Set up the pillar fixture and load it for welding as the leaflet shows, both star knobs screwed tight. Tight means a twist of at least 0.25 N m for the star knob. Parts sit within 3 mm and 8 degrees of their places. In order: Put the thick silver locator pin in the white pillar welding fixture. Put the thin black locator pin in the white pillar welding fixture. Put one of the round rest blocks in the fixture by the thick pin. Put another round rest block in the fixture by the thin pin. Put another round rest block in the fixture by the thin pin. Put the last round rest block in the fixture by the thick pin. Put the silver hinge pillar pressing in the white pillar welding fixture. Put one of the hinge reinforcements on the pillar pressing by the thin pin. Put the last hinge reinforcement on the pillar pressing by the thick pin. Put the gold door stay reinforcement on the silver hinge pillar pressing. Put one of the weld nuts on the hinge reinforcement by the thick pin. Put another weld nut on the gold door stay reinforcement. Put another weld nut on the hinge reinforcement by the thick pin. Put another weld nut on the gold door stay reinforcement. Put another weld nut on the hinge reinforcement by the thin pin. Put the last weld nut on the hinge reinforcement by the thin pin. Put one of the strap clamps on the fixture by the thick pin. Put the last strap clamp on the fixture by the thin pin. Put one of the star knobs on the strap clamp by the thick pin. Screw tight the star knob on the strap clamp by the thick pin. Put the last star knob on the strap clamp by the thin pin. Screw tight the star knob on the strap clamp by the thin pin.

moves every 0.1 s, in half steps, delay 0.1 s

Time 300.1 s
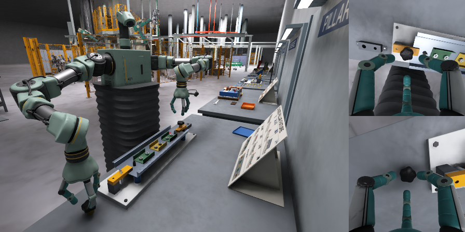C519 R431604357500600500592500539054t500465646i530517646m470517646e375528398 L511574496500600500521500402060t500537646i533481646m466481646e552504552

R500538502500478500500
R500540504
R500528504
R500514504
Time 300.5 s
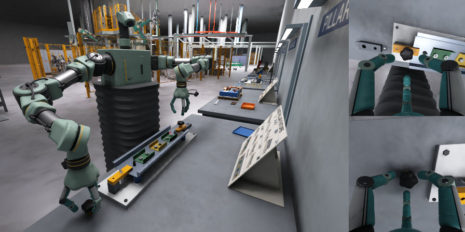C519 R431611358500600500588500548055t500464646i531518646m469517646e376531399 L511574496500600500521500402060t500537646i533481646m466481646e552504552

hold
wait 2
Rt500503500i497498500m503499500
Rt500504500i496498500
Rm504498500
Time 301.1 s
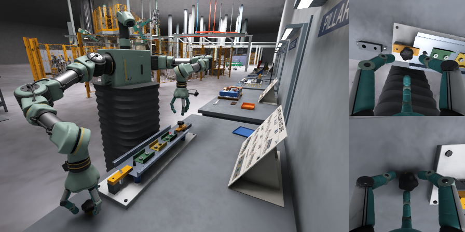C519 R431611357500600500588500547051t500467646i529516646m471517646e376531399 L511574496500600500521500402060t500537646i533481646m466481646e552504552

Rt500504500i496498500m503498500
Rt500504501m503498501
Rt500504500i496498500m503498500
Rt500504500i501501500m504498500
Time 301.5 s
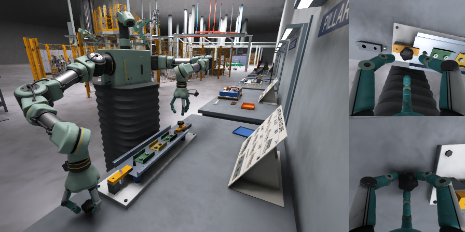C519 R431611358500600500588500547044t500471647i526515646m474515647e376531399 L511574496500600500521500402060t500537646i533481646m466481646e552504552

Rt500505500m504498500
Rt500501500i499499500m501500500
Rt500504498i492495498m506496497
Rt500509496i486492495m512492494
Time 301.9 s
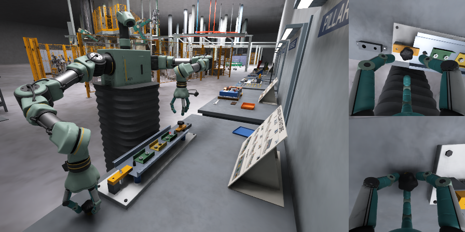C519 R431611357500600500588500547041t500473647i526515646m476515647e376531399 L511574496500600500521500402060t500537646i533481646m466481646e552504552

Rt500511496i486492495m514491494
Rt500512496i485492494m515491494
Rt500512495m515491493
Rt500510496i487493495m513492495
Rt500508497i490495496m510493496
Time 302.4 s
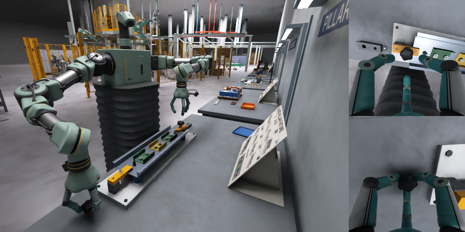C519 R431611357500600500588500547038t500474646i524514646m477514646e376531399 L511574496500600500521500402060t500537646i533481646m466481646e552504552

hold
R500482502
R500458502t500509497i489493496m512492495
R500422504500492500500t500511496i487492494m514491494
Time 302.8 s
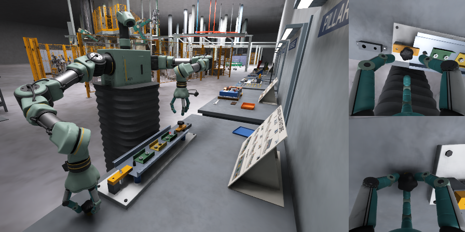C519 R431609357500600500588500547038t500474646i523514646m476513646e376530399 L511574496500600500521500402060t500537646i533481646m466481646e552504552

R501388508500478500500t500512495i485492493m515490493
R505374512500458500500t500511496i487493495m513491494
R509382517500436500500t500512495i486492494m515490493
R513410519500418500500
